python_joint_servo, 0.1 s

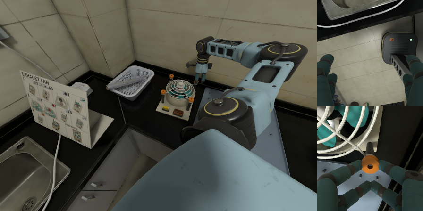R joints 53 105 -68 83 94 -83 44, 282 -654 115, -13 -7 -99, 45 -89 0, 19, tips 19 -17 130, 19 18 130, -19 6 126, -19 -4 126. L joints 91 114 -54 136 -62 115 -62, 231 391 296, 0 0 -100, 0 -100 0, 112, tips 19 66 131, 19 -66 131, -19 -66 131, -19 66 131. Torso joints 636. Base. Head -48 51. Camera 102 -57 565, 42 -46 -78, -74 -67 0
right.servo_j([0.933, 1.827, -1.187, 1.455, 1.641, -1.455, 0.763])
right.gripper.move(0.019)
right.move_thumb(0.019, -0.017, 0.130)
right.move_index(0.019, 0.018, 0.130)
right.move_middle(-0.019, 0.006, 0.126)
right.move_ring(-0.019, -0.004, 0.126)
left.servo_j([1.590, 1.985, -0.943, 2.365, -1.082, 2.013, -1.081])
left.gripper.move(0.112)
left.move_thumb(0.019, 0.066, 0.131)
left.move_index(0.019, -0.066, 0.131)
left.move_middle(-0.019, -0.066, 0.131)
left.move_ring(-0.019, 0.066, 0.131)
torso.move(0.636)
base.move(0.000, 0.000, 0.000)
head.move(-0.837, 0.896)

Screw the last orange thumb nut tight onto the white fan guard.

right.servo_j([0.921, 1.808, -1.171, 1.410, 1.708, -1.505, 1.277])
right.gripper.move(0.005)
right.move_thumb(0.019, 0.006, 0.119)
right.move_index(0.019, -0.017, 0.110)
right.move_middle(-0.019, -0.015, 0.112)
right.move_ring(-0.019, 0.016, 0.112)
